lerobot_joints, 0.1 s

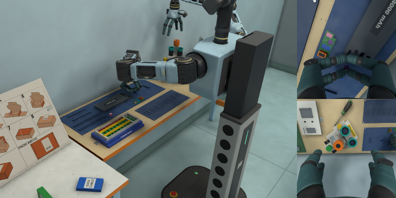R joints 123 45 -106 82 -68 101 126, 511 -257 317, 0 0 -100, 0 100 0, 112, tips 19 -66 131, 19 66 131, -19 66 131, -19 -66 131. L joints 79 25 -94 80 -100 84 85, 512 107 30, -2 7 -100, 88 47 1, 0, tips 18 7 109, 19 -6 109, -19 -9 110, -19 9 110. Torso joints 634. Base. Camera -564 1216 901, 56 -66 -51, -75 -66 3
{"right_j1.pos": 123.3, "right_j2.pos": 44.9, "right_j3.pos": -105.9, "right_j4.pos": 82.2, "right_j5.pos": -68.0, "right_j6.pos": 101.0, "right_j7.pos": 126.1, "right_grip.pos": 100, "right_thumb_x.pos": 18.6, "right_thumb_y.pos": -65.9, "right_thumb_z.pos": 131.1, "right_index_x.pos": 18.6, "right_index_y.pos": 65.7, "right_index_z.pos": 131.2, "right_middle_x.pos": -18.6, "right_middle_y.pos": 65.7, "right_middle_z.pos": 131.2, "right_ring_x.pos": -18.6, "right_ring_y.pos": -65.7, "right_ring_z.pos": 131.2, "left_j1.pos": 79.2, "left_j2.pos": 24.9, "left_j3.pos": -94.1, "left_j4.pos": 80.3, "left_j5.pos": -99.5, "left_j6.pos": 83.8, "left_j7.pos": 84.8, "left_grip.pos": 0, "left_thumb_x.pos": 18.5, "left_thumb_y.pos": 6.9, "left_thumb_z.pos": 108.9, "left_index_x.pos": 18.6, "left_index_y.pos": -6.1, "left_index_z.pos": 108.6, "left_middle_x.pos": -18.6, "left_middle_y.pos": -8.5, "left_middle_z.pos": 110.1, "left_ring_x.pos": -18.6, "left_ring_y.pos": 9.1, "left_ring_z.pos": 110.1, "t1.pos": 634.0, "forward.pos": 0.0, "left.pos": 0.0, "turn_left.pos": 0.0}

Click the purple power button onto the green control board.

{"right_j1.pos": 123.2, "right_j2.pos": 44.9, "right_j3.pos": -105.9, "right_j4.pos": 82.1, "right_j5.pos": -68.1, "right_j6.pos": 101.0, "right_j7.pos": 126.1, "right_grip.pos": 100, "right_thumb_x.pos": 18.6, "right_thumb_y.pos": -65.8, "right_thumb_z.pos": 131.2, "right_index_x.pos": 18.6, "right_index_y.pos": 65.7, "right_index_z.pos": 131.2, "right_middle_x.pos": -18.6, "right_middle_y.pos": 65.7, "right_middle_z.pos": 131.2, "right_ring_x.pos": -18.6, "right_ring_y.pos": -65.7, "right_ring_z.pos": 131.2, "left_j1.pos": 79.8, "left_j2.pos": 36.1, "left_j3.pos": -97.0, "left_j4.pos": 98.3, "left_j5.pos": -102.4, "left_j6.pos": 82.8, "left_j7.pos": 68.3, "left_grip.pos": 0, "left_thumb_x.pos": 18.4, "left_thumb_y.pos": 5.9, "left_thumb_z.pos": 108.4, "left_index_x.pos": 18.6, "left_index_y.pos": -4.7, "left_index_z.pos": 107.2, "left_middle_x.pos": -18.6, "left_middle_y.pos": -4.6, "left_middle_z.pos": 107.7, "left_ring_x.pos": -18.6, "left_ring_y.pos": 5.1, "left_ring_z.pos": 107.7, "t1.pos": 634.0, "forward.pos": 0.0, "left.pos": 0.1, "turn_left.pos": 0.0}
